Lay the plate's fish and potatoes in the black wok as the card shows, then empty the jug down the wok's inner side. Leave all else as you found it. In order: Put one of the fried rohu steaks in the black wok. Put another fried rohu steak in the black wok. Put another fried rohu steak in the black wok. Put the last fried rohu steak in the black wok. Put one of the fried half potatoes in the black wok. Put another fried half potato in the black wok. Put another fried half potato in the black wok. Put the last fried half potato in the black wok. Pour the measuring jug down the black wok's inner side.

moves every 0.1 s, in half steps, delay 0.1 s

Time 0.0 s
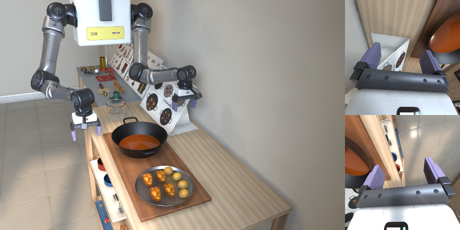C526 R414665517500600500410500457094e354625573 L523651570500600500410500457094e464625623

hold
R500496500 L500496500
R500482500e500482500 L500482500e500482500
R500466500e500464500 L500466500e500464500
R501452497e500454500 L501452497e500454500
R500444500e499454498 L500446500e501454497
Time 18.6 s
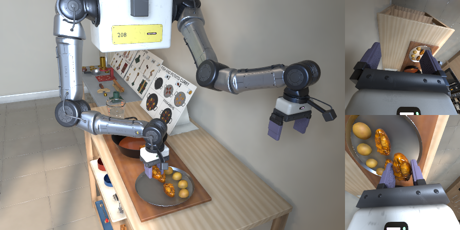C526 R491670462500600500415500448038e413621488 L590603430500600500410500457094e542580492

R496492515500486500500
R492484535499468498500
R486482555499450498500
R480486566500440500500
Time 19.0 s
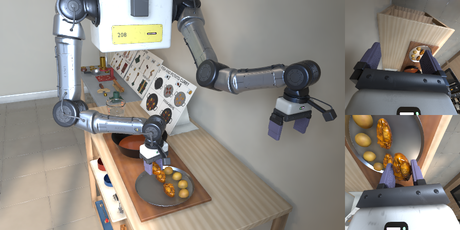C526 R490667467501600500423500436038e411620487 L590603430500600500410500457094e542580492

R480490571501434502500
R479496574501432502500
R480500573500432500500
R479500574500432500500
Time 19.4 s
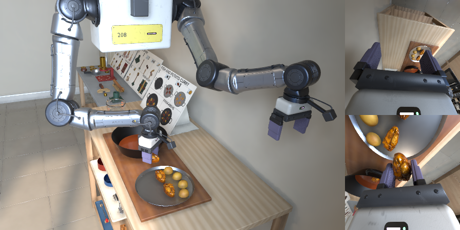C526 R486666482500600500462500408038e405620486 L590603430500600500410500457094e542580492

R479500574500434500500
R479500574500434500500
R480500573500432500500
R480500573501432502500
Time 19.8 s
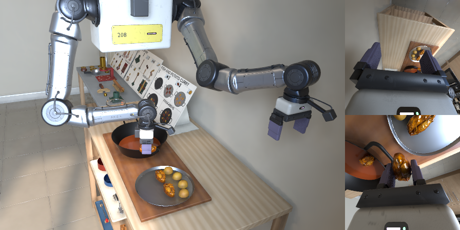C526 R481666498501600499510499400038e400619485 L590603430500600500410500457094e542580492

R480500573501432502500e506494484
R479500574500434500500
R479500574500434500500
R481500575500434500500
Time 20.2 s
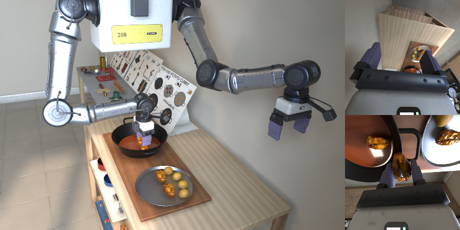C526 R477666513501600499556499417038e401618482 L590603430501600500410500457094e542580492

R481500575500432500500
R480500573501432502500
R479500574501432502500
R480500573502434499500
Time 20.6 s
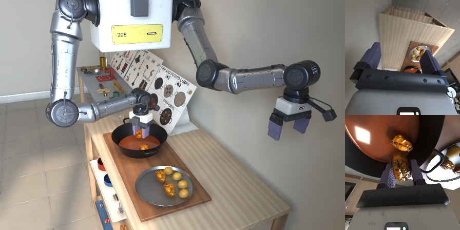C526 R473666529500600499589500454038e405618481 L590603430501600500410500457094e542580492

R480504573500434500500
R479508574500434500500
R479518575501434502500
R480528571501434502500
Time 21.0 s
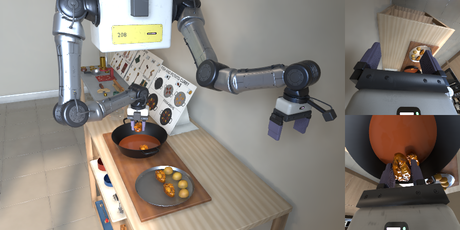C526 R468667544501600500600499501038e413619483 L590603430501600500410500457094e542580492

R484546562500442500500
R486562551500452500500
R490568531500472500500
R497564512502488499500
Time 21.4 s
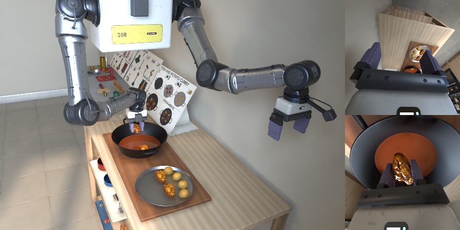C526 R465678556500600499592500539038e421620487 L590603430501600500410500457094e542580492

R498556501
R500544500
R500528500
R500516500500500500510
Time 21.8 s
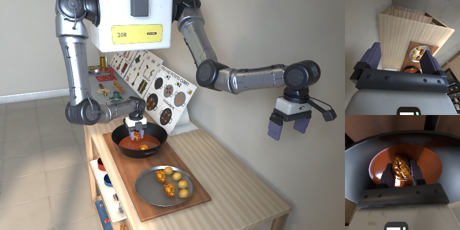C526 R465689557501600500591499542038e422621491 L590603430500600500410500457094e542580492

R500508500500500500507
hold
hold
hold
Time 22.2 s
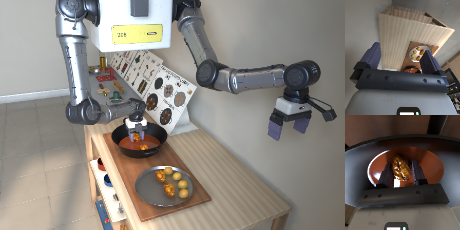C526 R465691557501600500591499542048e422621491 L590603430501600500410500457094e542580492

hold
hold
hold
R500488500e508498494
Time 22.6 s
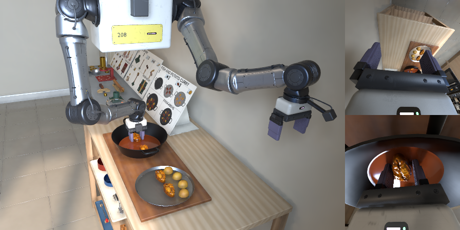C526 R465691557501600500591499542045e422621491 L590603430500600500410500457094e542580492

R499474498499500503500
R502452499
R503434497
R510422478
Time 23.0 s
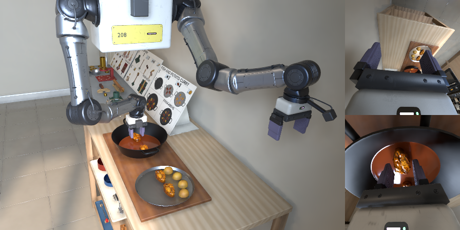C526 R465683557500600500591500542045e423621489 L590603430501600500410500457094e542580492

R520422453
R532440421500502500500
R544462399
R551482385
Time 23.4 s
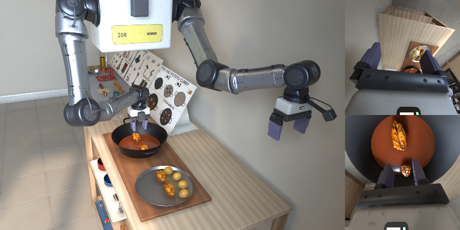C526 R470669545500600500591500541045e424617480 L590603430501600500410500457094e542580492

R552494384
R552500382
R552500382
R552500382500502500500
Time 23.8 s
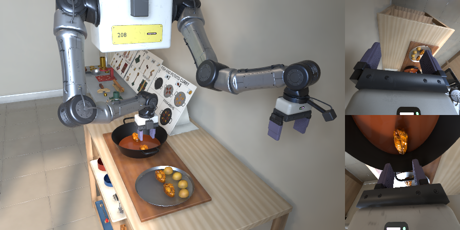C526 R481668521500600500591500541045e425608465 L590603430501600500410500457094e542580492

R552500382500502500503
R551504385
R551508386
R546520393
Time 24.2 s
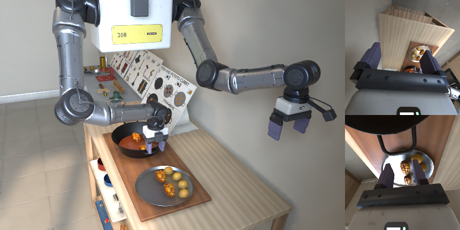C526 R492668496499600500592500540045e426599455 L590603430501600500410500457094e542580492

R541532407
R527538439
R514532472
R504520494
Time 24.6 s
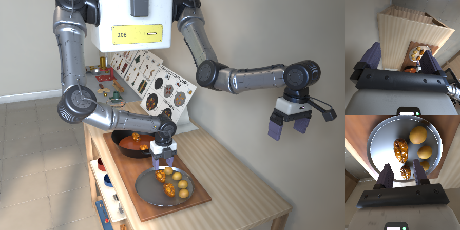C526 R499675480499600500592501540048e429596452 L590603430501600500410500457094e542580492

R499510498
hold
hold
R500500500
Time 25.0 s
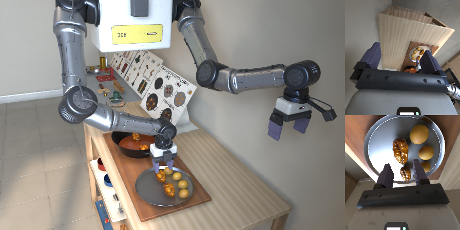C526 R499677479500600500592500540048e430596453 L590603430500600500410500457094e542580492

hold
R500504500
R496520506499502498500
R490540511
R490556511
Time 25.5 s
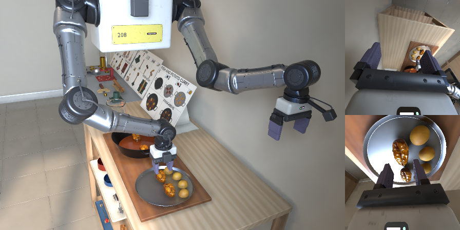C526 R498679480500600500592500539048e430597453 L590603430501600500410500457094e542580492

R495558504500500500496
R501542502
R501524502
R500510500
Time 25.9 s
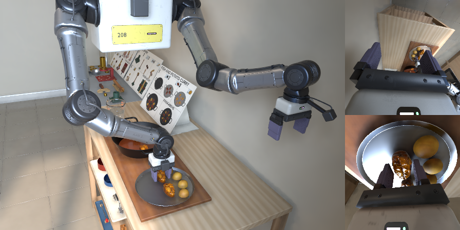C526 R498689481500600500592500539047e431601458 L590603430501600500410500457094e542580492

R500504500500500500496
hold
R500500500500500500496
hold
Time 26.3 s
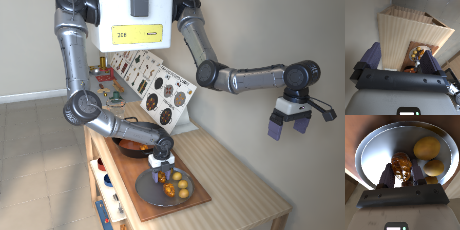C526 R498690481500600500592500539040e431602459 L590603430501600500410500457094e542580492

hold
R500500500500500500496
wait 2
R500490500
R500478500
R499462498
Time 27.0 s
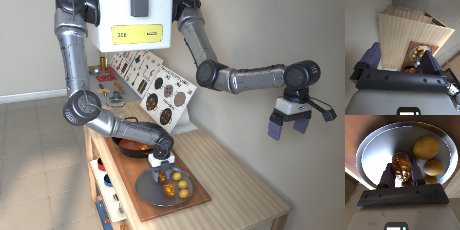C526 R497689481500600500592500539038e431602459 L590603430500600500410500457094e542580492

R498446501
R496432506501504502500
R492428510501510502500
R487440519500516500500
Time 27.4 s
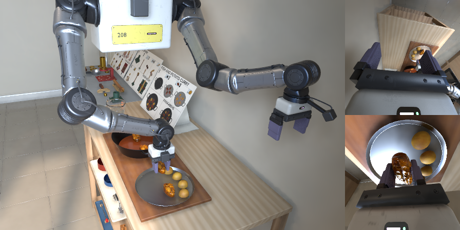C526 R497677482500600500593500537038e428598454 L590603430500600500410500457094e542580492

R482456524500518500500
R487478519500512500500
hold
hold
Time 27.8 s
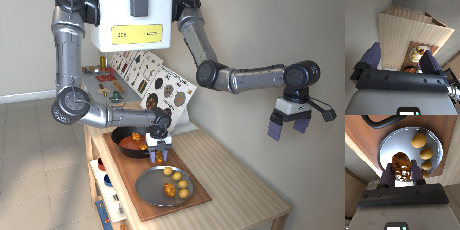C526 R494669486500600500596500528038e424597452 L590603430500600500410500457094e542580492

hold
R488492517501516502500
R474482538503532501500
R456482562500548500500
R445486578500558500500
